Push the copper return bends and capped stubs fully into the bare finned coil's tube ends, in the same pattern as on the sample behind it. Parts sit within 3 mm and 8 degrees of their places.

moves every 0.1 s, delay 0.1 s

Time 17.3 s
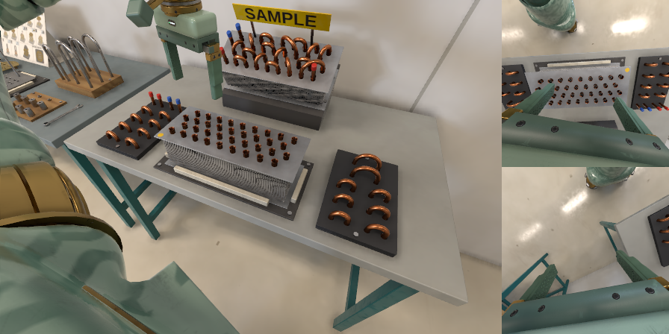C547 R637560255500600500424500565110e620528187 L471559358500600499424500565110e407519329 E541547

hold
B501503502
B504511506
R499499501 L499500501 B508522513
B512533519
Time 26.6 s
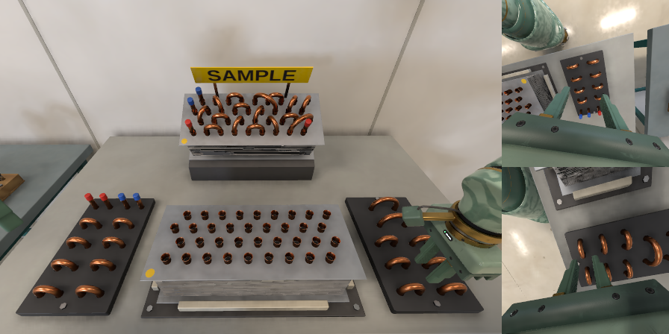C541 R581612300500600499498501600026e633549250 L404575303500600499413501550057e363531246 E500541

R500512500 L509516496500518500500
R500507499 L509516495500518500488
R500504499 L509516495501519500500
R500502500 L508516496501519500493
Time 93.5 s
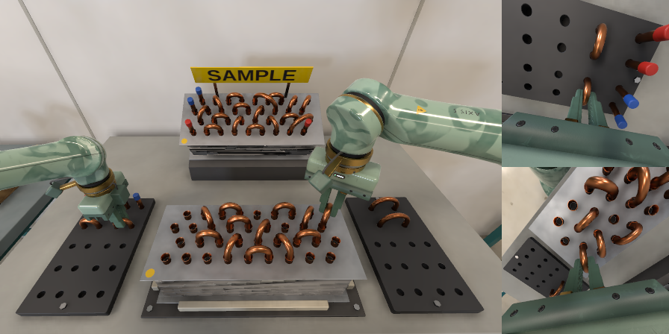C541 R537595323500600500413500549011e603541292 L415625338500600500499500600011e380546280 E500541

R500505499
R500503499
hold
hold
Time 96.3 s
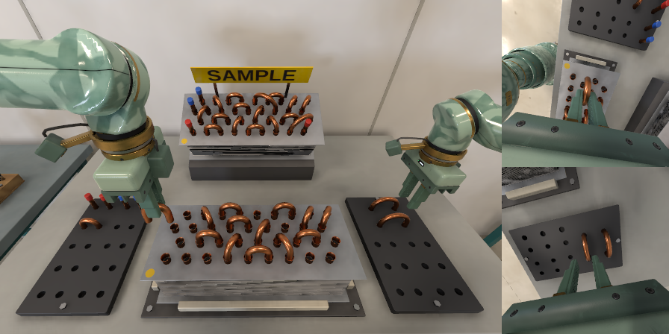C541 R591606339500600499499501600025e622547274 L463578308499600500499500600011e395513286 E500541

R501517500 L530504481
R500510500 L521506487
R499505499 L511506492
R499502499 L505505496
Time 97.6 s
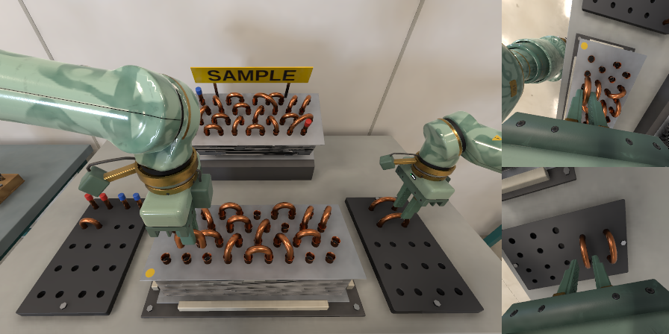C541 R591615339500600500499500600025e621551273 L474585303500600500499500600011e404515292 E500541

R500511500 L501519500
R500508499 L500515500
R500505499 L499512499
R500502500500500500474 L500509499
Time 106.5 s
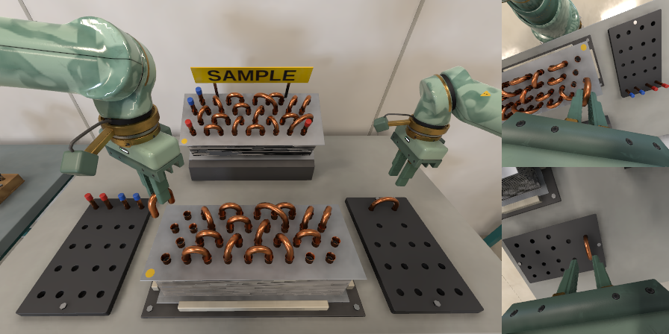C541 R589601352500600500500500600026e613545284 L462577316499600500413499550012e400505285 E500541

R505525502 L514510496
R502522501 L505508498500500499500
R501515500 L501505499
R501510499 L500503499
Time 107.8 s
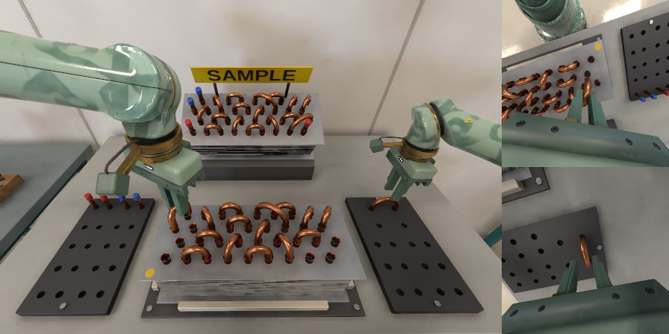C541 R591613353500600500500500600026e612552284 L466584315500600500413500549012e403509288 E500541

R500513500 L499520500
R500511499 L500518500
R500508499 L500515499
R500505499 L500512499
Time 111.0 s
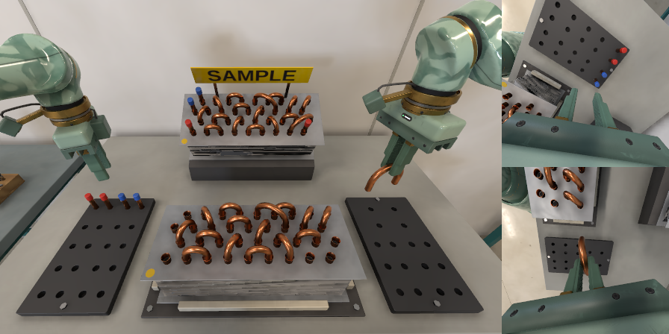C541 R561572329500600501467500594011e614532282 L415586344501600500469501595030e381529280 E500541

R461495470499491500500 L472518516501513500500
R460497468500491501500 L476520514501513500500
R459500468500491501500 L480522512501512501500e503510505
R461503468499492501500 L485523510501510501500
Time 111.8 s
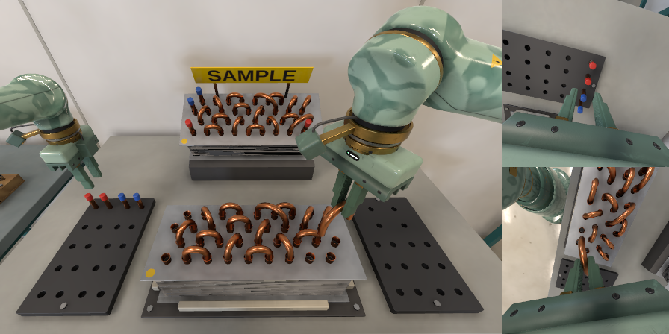C541 R533574307500600500449500586011e603534291 L398606353500600500498500600030e384541284 E500541

R499506499 L500517500
R500503499 L500510500
L500505500500501500500
L500503500
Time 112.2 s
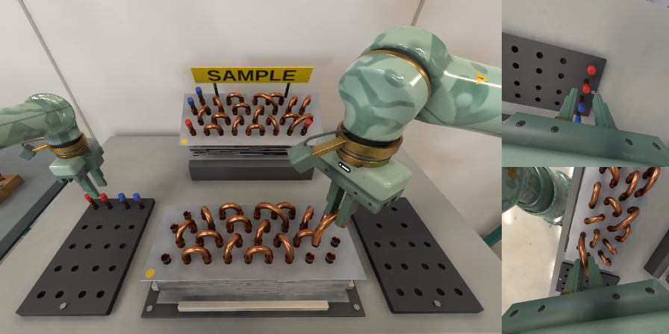C541 R532576306500600500449500586011e602535292 L398612354500600500498500600030e384543284 E500541

R500500500
hold
hold
hold
R500505500 L500503500
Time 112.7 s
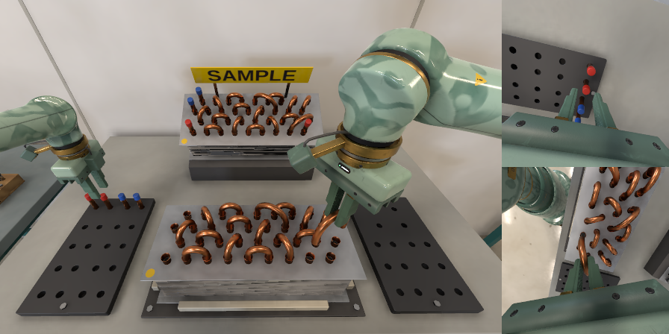C541 R532577306500600500449500586011e602535292 L398613354500600500499500600030e384544284 E500541

R501512500 L500507500
R501518500e502514500 L500511501
R501521500e501515500 L500512501
R501519500e500513500 L500511500
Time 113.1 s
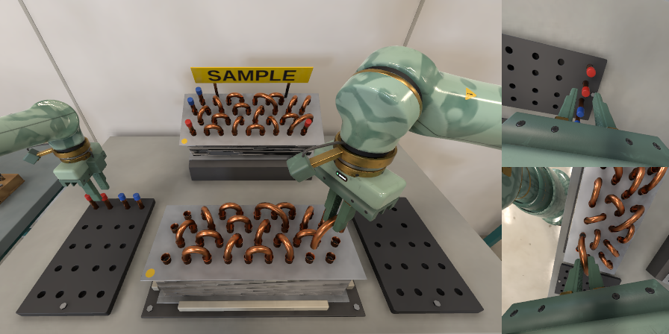C541 R533583307500600500449500586011e603540292 L398617354500600500499500600030e385546285 E500541

R500515500 L500507499501499500500
R500512499 L500504499
R500510499 L500502499500500500470
R500508499
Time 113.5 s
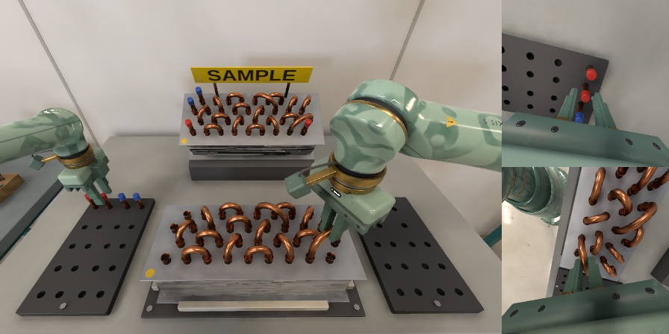C541 R533589307500600500449500586011e603544291 L398620354500600500498500600030e385547285 E500541

R500507499
R500506499 L500499500
R500505499
R500503500
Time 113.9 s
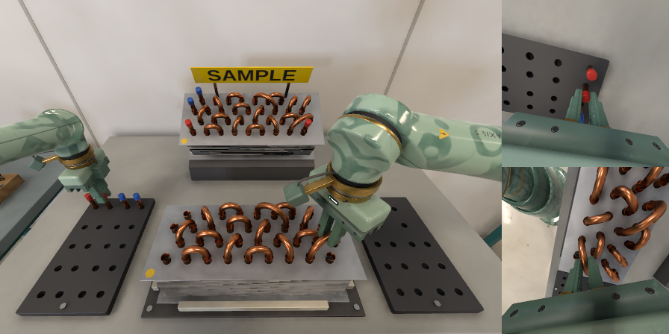C541 R533592307500600500449500586011e603545291 L398620354500600500499500600014e385547285 E500541

hold
hold
R501502500500500499510 L500492500
R501500500500500499507 L500482500
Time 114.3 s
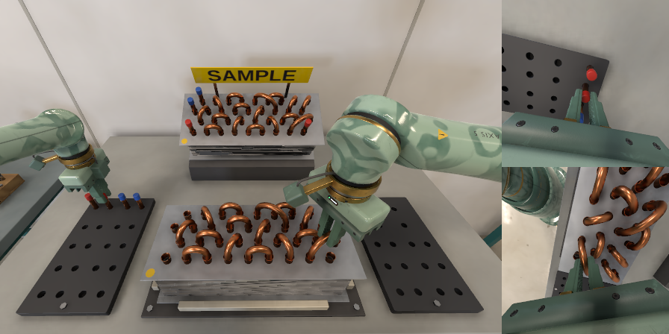C541 R533592307500600500449500586019e603545292 L398619354500600500499500600014e385547285 E500541

R500493499 L501471499
R501484499 L502464498
R504477500500501500503 L504462498e498480497
R509474501500502501513 L506464497500501500500
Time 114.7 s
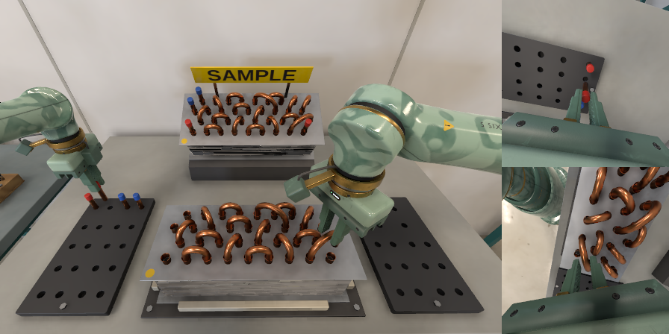C541 R533586307501600500449500586021e604541291 L399605354500600501499499600014e383540283 E500541

R520478502500505500500 L509466496500502501500
R531485504500507500515 L511468495500503500500
R541492506500510500500 L514470494499505500500
R549497507500512500515 L517472492499506500500
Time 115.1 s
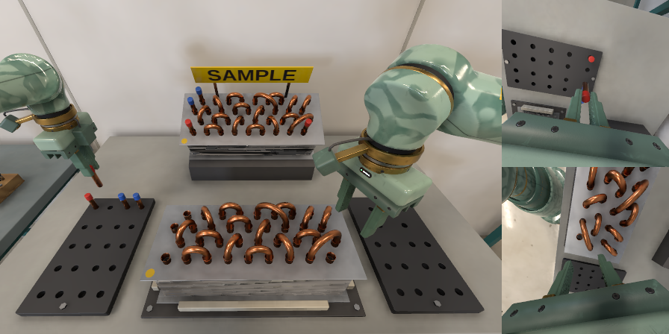C541 R546580309500600500459500591046e613537283 L403591352500600501503499600014e383533282 E500541

R553499508500513500500 L521474492500507500500
R554499507500513499509 L523476491500507500500
R554500507500513499500 L525478490499507500500
R554500508500513499500 L527481489499507500500
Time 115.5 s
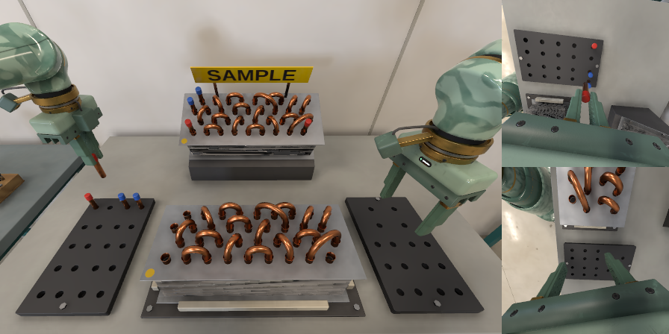C541 R569579312499600500477500597070e625537268 L413580348500600501514499599014e384528282 E500541

R554500508500513499500 L530483488500508500500
R553500507500512499500 L532485487500508500500
R552500507500510499500e506501485 L535487486499509500500e509487504
R549500507500508499500 L537489486499509500500e512486506
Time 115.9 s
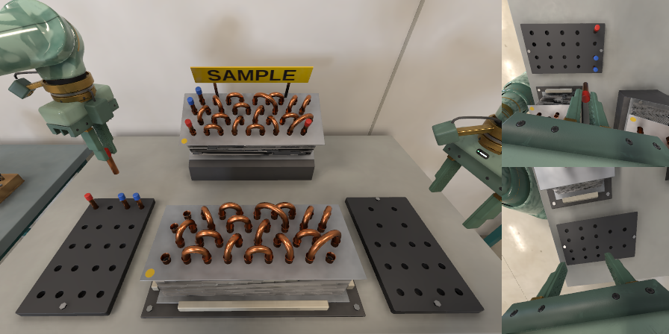C541 R592579316500600499494501600070e631538256 L427574343499600501526500597014e387523283 E500541

R540500506 L540491485500509500500
R528499504 L542493484500510499500
R518499502 L544495483500510499500
R511500502 L545497482499510500500
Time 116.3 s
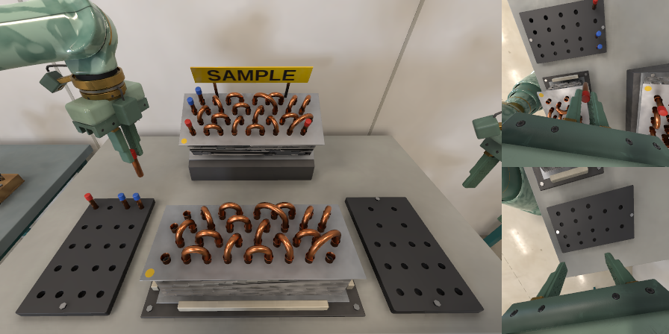C541 R605579318500600500498500600070e633538252 L445571337500600501540499592014e393519287 E500541

R506500501 L549498481499511500500
R503500500 L551499481500512499500
L551500480500512499500
R500500500500501500500 L551500480500512500500
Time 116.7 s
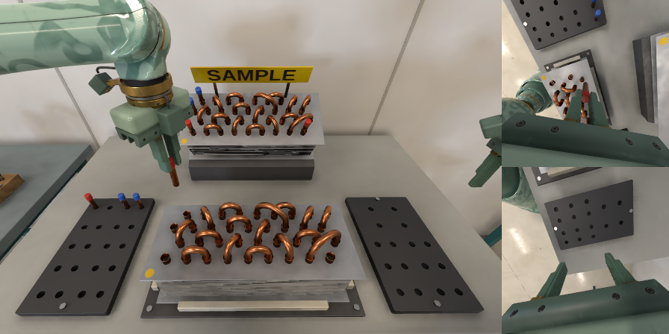C541 R607579318500600500498500600070e633538252 L467570328500600500555500584014e404516293 E500541

L551500480500512500500
L552500480500512499500
R500499499 L552499480500512499500
L551499480500512500500
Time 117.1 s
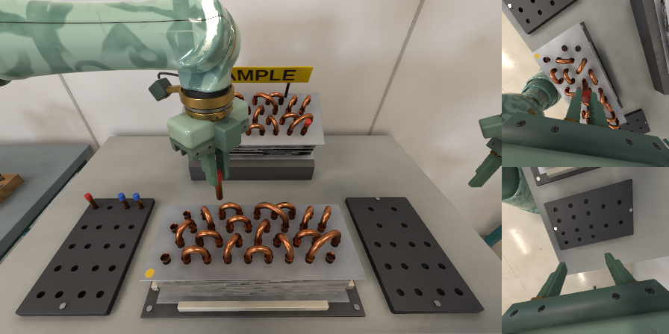C541 R607579318500600499499501600070e633538252 L490570320500600500569500572014e421515298 E500541

L551499481500511500500
L552500481500511499500
L552500481500512499500
L551500481500511499500
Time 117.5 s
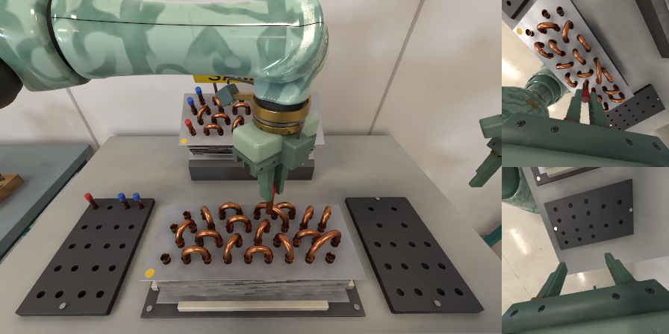C541 R607579318500600499499501600070e633538252 L512570312499600500581501559014e441514300 E500541

L550501481500508499500
L547503482500506499500
L536507486
L524510491501501499500
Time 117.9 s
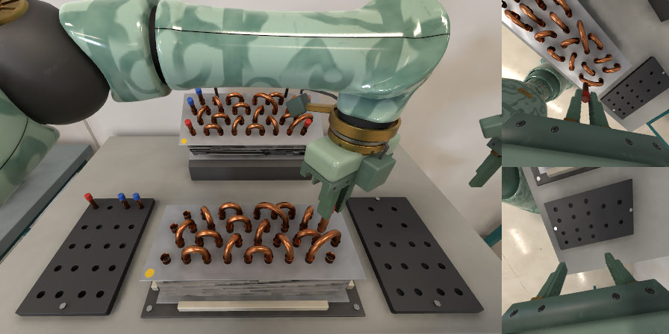C541 R607579318500600499499501600070e633538252 L532572304499600499586501551014e460516298 E500541

L512510496
L504508499
L500505500
L500503500
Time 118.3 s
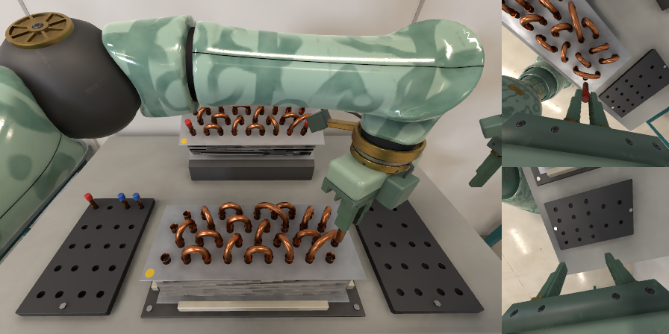C541 R607579318500600499499501600070e633538252 L535576303500600500586500551014e463519297 E500541

hold
L499500500
hold
hold
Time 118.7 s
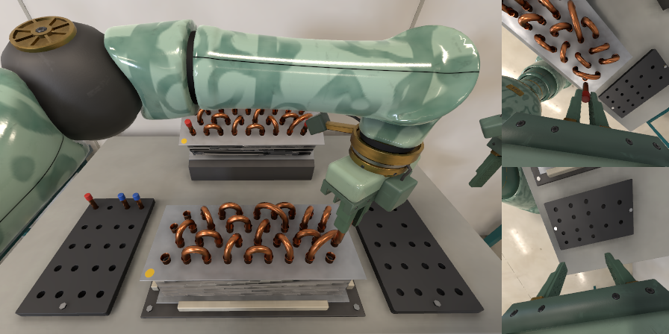C541 R607579318500600499499501600070e633538252 L535576303500600500586500551014e463519298 E500541

L500505499
L500512499e502504501
L500518499
L500520498
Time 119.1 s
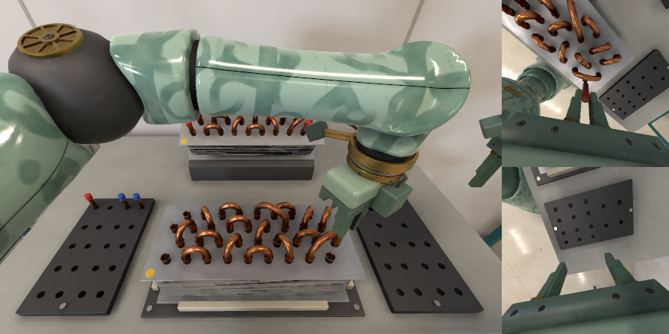C541 R607580318500600500499500600070e633538252 L535581303500600500586500551014e463521298 E500541

L500519499
L500515500
L499511499
L499509499
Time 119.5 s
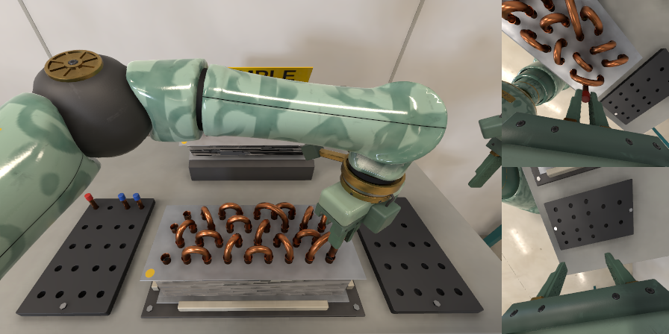C541 R607580318500600499499501600070e633538252 L535588303500600500586500551014e463526299 E500541

L500508500
L500508500
L500507500
L500505500
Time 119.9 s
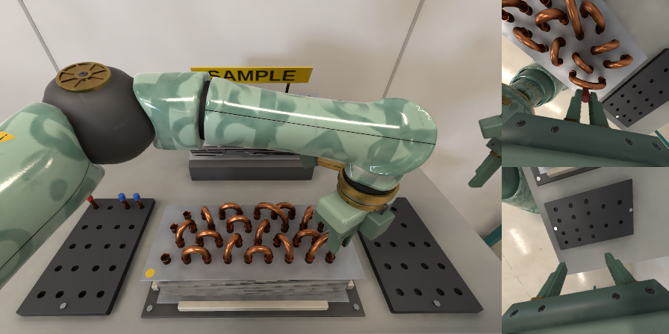C541 R607580318500600499499501600070e633538252 L535592303500600500586500551014e464528300 E500541

hold
L499502499
hold
hold
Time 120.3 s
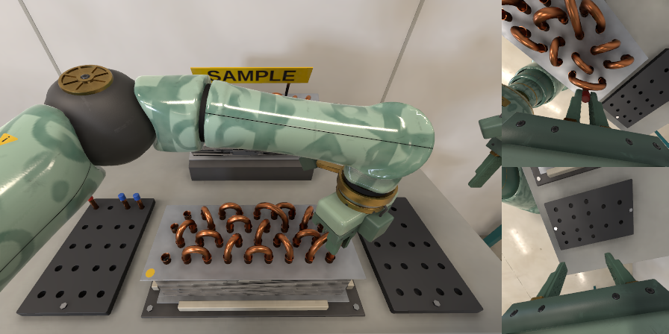C541 R607580318500600499499501600070e633539252 L535592303500600501586499551014e463528300 E500541

L500501500499500500510
L500499500499500500507
L499491500
L499483499
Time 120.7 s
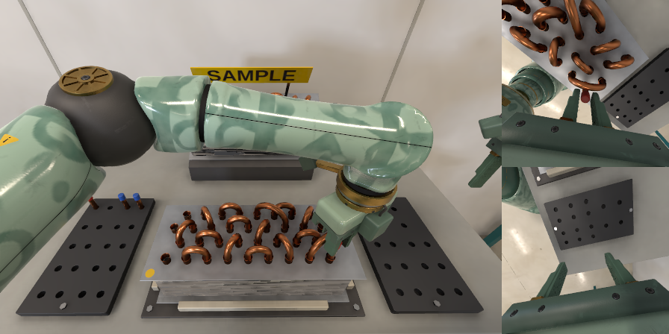C541 R607580318500600499499501600070e633538252 L535591303500600500586500551021e463528300 E500541

L496477500
L491476504500499501500
L480480509500497501500
L470486513500495500503
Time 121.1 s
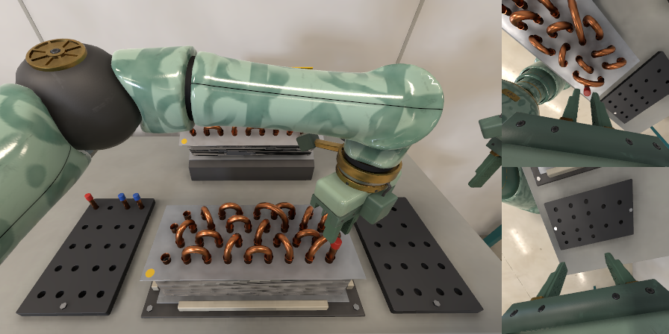C541 R607580318500600499499501600070e633539252 L531582305500600500585500553021e459522300 E500541

L460493517500492500500
L453497520500489500500
L451499521500487500500
L450500522500487500500
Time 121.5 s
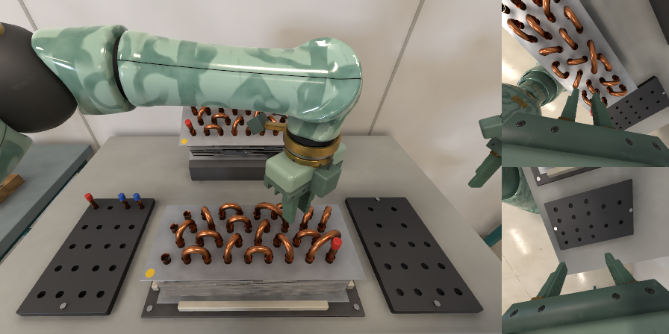C541 R607580318500600499499501600070e633538252 L512580313501600500576499565024e440519302 E500541

L450500522500487501500
L450500521500487501503
L450500521500487501500
L451500522500487501503e463498491
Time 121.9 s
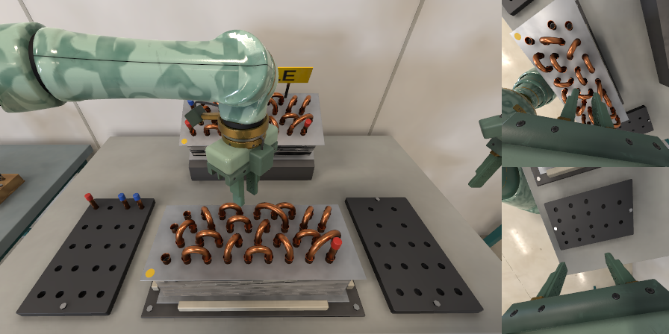C541 R607580318500600499499501600070e633538252 L490580323501600500562499579027e422520300 E500541

L451499522500487500500
L451499522500487500500
L451500521500487501500
L451500521500487501500
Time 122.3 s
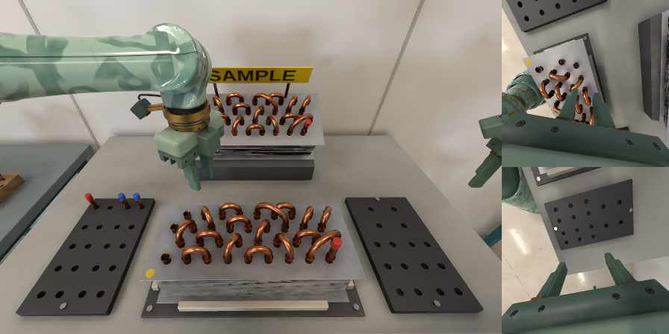C541 R607580318500600499499501600070e633539252 L469580332500600500545500589028e407520296 E500541

L453501521500487500500
L454503520500487500500
L456505519500488501500
L459506518500489501500
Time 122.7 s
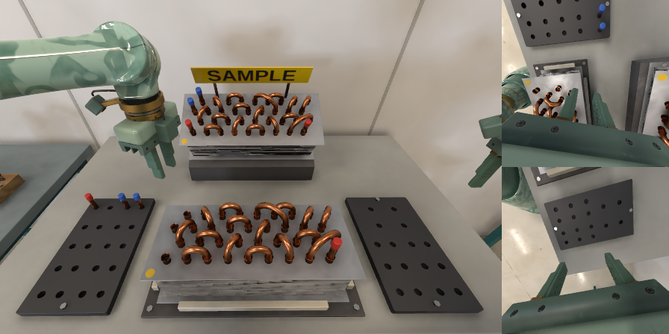C541 R607580318500600499499501600070e633539252 L449581341500600500527500596028e397523291 E500541

L463508516500490500500
L466511515500491500500
L469514514500491500500
L472516512501491501500
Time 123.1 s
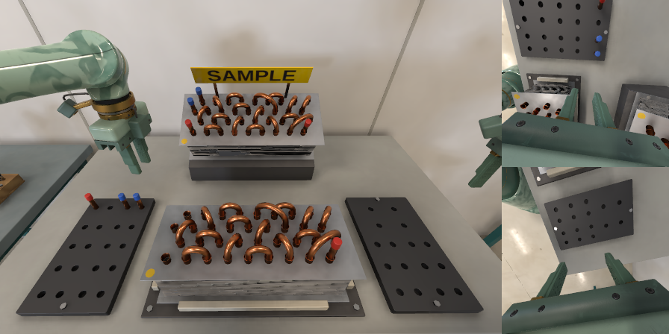C541 R607580318500600499499501600070e633538252 L434586348501600499513501599028e392528289 E500541

L476518510501492501500
L479521509500493500500e496509498
L482523508500494500500
L485525507501495500500
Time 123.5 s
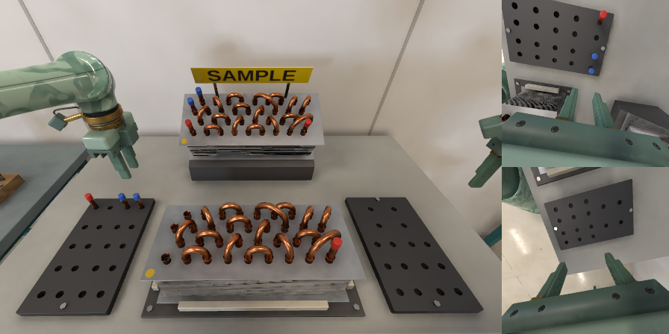C541 R607580318500600499499501600070e633538252 L424595352500600499502501600028e391532289 E500541

L489527505501497500500
L492528503500498500500
L495527502
L498523501
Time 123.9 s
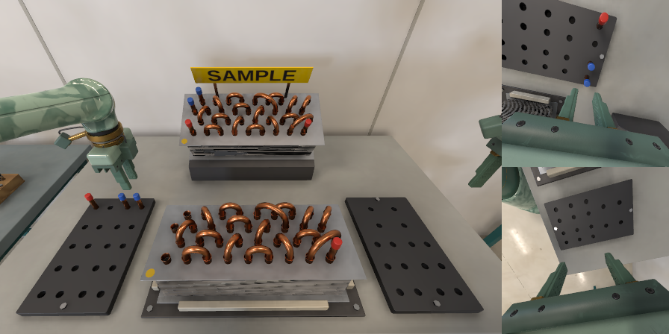C541 R607580318500600499499501600070e633538252 L420608354500600499499501600028e391539290 E500541

L500516500501500500500
L500509500
L500505499
hold
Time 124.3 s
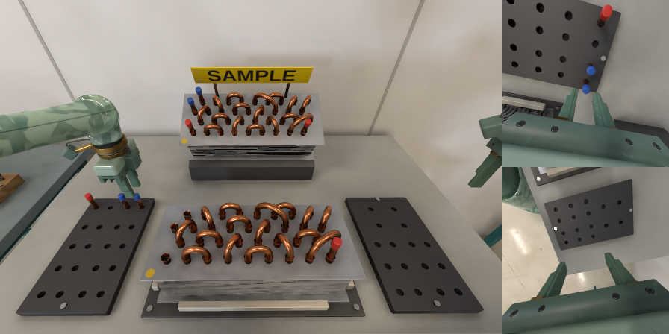C541 R607580318500600499499501600070e633538252 L420613354500600500499500600028e391542290 E500541

L500500500
L500500500
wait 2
L500503500
L500507500
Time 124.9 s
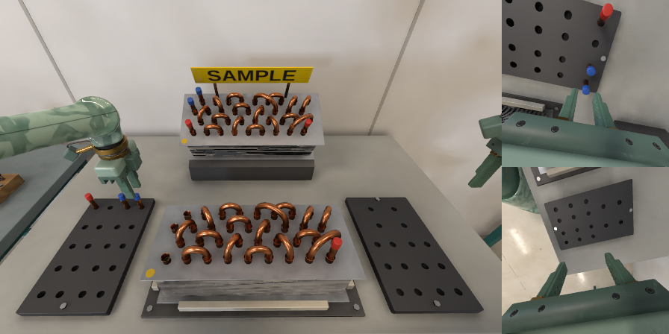C541 R607580318500600499499501600070e633538252 L420614354500600500499500600028e391542290 E500541

L500510501
L500512501
L500511500
L500508499
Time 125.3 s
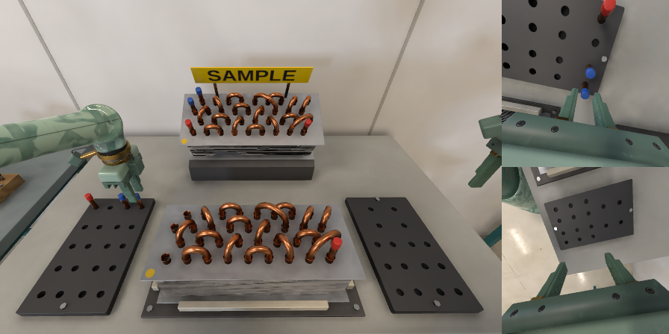C541 R607580318500600499499501600070e633538252 L420619354500600500499500600028e392545291 E500541

L500504499
L500502500
hold
hold
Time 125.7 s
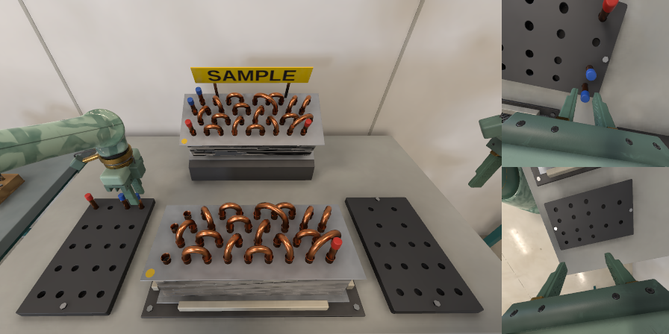C541 R607580318500600499499501600070e633538252 L420620354500600500499500600028e392546291 E500541

L500499499500500500472
hold
hold
hold
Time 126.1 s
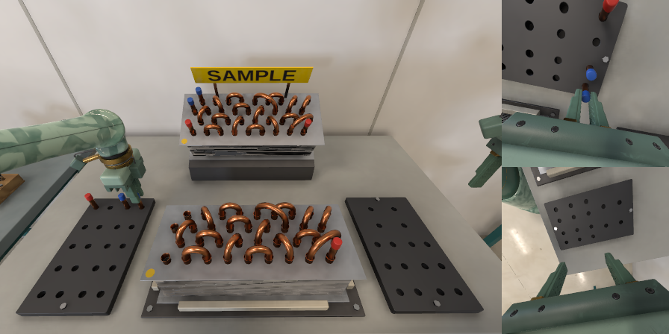C541 R607580318500600499499501600070e633538252 L420620354500600500499500600014e392546291 E500541

hold
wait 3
L500491500
L500481499e498487499
L500469499
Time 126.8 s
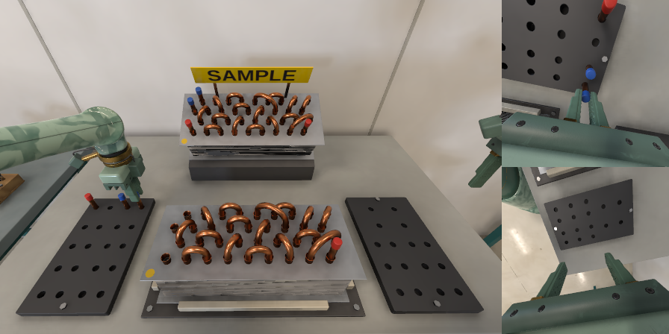C541 R607580318500600499499501600070e633538252 L420616354500600500499500600014e392543290 E500541

L501460498
L503457497
L505457496
L508460494
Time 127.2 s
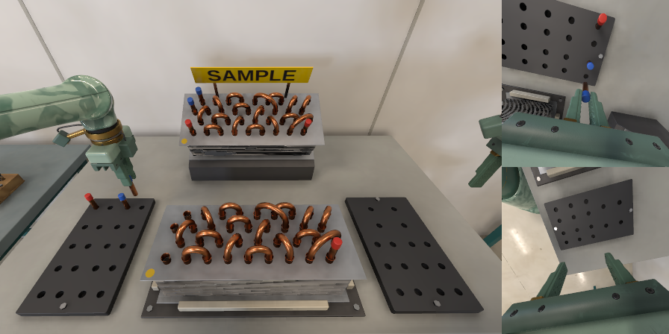C541 R607579318500600499499501600070e633538252 L422599354500600500499500600014e390534289 E500541

L510463493
L513466491
L515468490
L517472488e504479498
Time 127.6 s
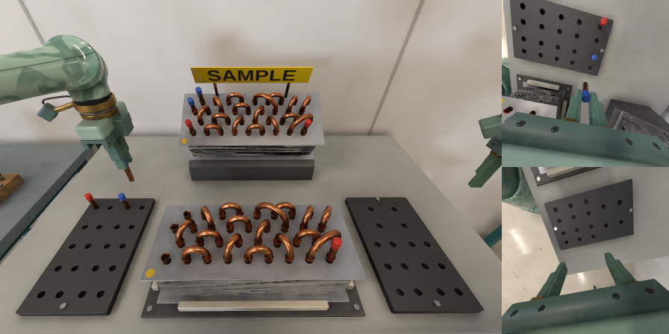C541 R607580318500600499499501600070e633538252 L427584350500600500499500600014e390527288 E500541

L520476487e504482498
L522479485e505484498
L524481484
L526485483
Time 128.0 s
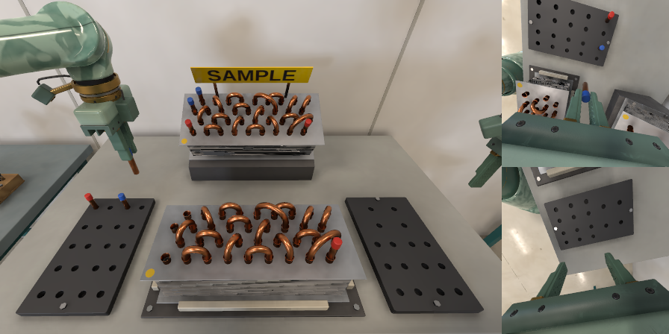C541 R607579318500600499499501600070e633538252 L436574344500600500499500600014e392519286 E500541

L528487481
L531491479
L534493477500500500500
L537498476
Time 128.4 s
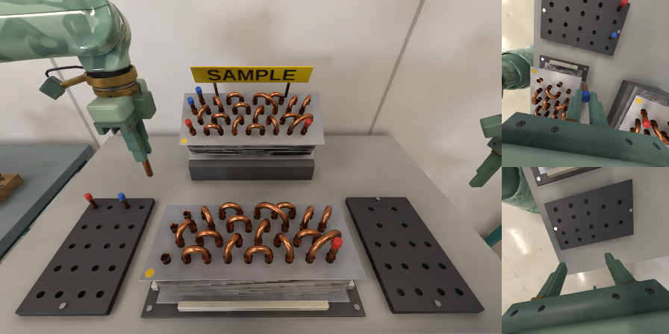C541 R607579318500600499499501600070e633538252 L450570335500600500499500600014e396514287 E500541

L537502476
L529508481
L520513487
L510513493
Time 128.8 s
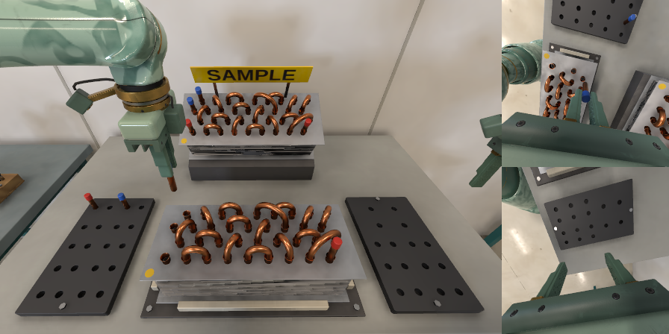C541 R607579318500600499499501600070e633538252 L463573327500600500499500600014e401512290 E500541

L503509497
L501505499
L500503500
hold
